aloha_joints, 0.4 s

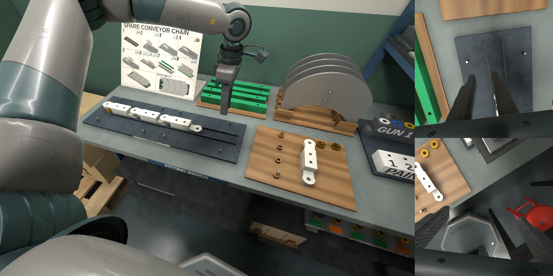R joints 129 53 -90 125 -58 106 -73, 419 -282 312, 7 -10 -99, -54 -84 4, 128. L joints 115 36 -113 103 -72 79 -22, 597 192 127, -1 1 -100, -99 -13 1, 30. Torso joints 548. Base. Head 26 48. Camera 126 34 512, 61 29 -74, 43 -90 0
[2.007, 0.621, -1.977, 1.792, -1.253, 1.375, -0.376, 0.23, 2.251, 0.933, -1.563, 2.175, -1.016, 1.856, -1.281, 1.00, 0.548, 0.000, 0.000, 0.000, 0.448, 0.830]

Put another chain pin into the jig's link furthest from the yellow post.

[1.931, 0.355, -1.943, 1.581, -1.234, 1.343, -0.326, 0.23, 2.251, 0.934, -1.563, 2.175, -1.016, 1.855, -1.281, 1.00, 0.548, 0.000, 0.000, 0.000, 0.448, 0.830]
